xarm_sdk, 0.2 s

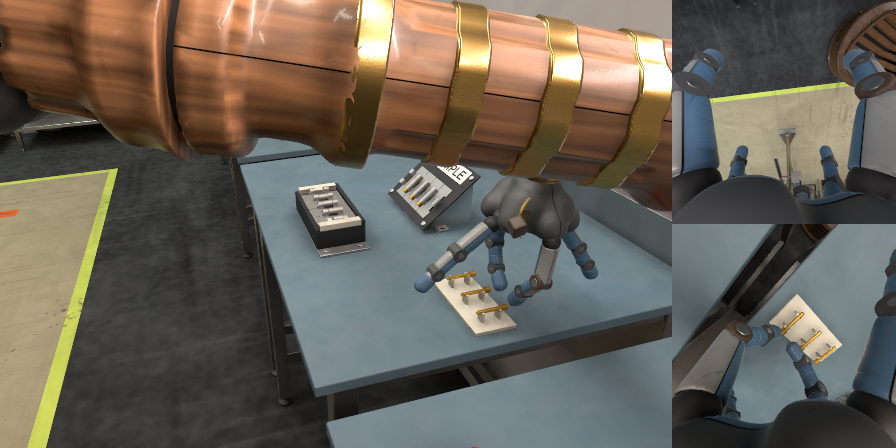R 651 -369 61, -11 9 -99, 60 80 1, 19, tips 0 -19 179, 146 0 158, 0 19 178, -146 0 158. L 503 522 258, 0 0 -100, 0 -100 0, 195, tips 0 110 179, 110 0 179, 0 -110 179, -110 0 179. Base. Camera -27 -573 521, 70 55 -46, 60 -80 -4
right.set_servo_cartesian([651.2, -369.3, 60.8, 179.6, -7.9, 142.9])
right.set_gripper_position(81)
right.move_thumb(0.0, -19.4, 178.9)
right.move_index(145.8, 0.0, 157.5)
right.move_middle(-0.1, 18.9, 178.4)
right.move_ring(-145.7, 0.0, 157.6)
left.set_servo_cartesian([502.9, 521.8, 257.7, -179.9, 0.1, 0.0])
left.set_gripper_position(850)
left.move_thumb(0.0, 109.8, 178.8)
left.move_index(109.9, 0.0, 178.8)
left.move_middle(0.0, -109.9, 178.8)
left.move_ring(-109.8, 0.0, 178.8)
base.move(0.0, 0.0, 0.0)

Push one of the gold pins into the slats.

right.set_servo_cartesian([651.0, -370.8, 58.6, 180.0, -7.8, 142.5])
right.set_gripper_position(82)
right.move_thumb(0.0, -19.3, 178.5)
right.move_index(145.7, 0.0, 157.6)
right.move_middle(-0.1, 18.9, 178.3)
right.move_ring(-146.5, 0.0, 157.8)
left.set_servo_cartesian([502.9, 522.0, 257.7, -179.9, 0.1, 0.0])
base.move(0.1, 0.1, 0.0)
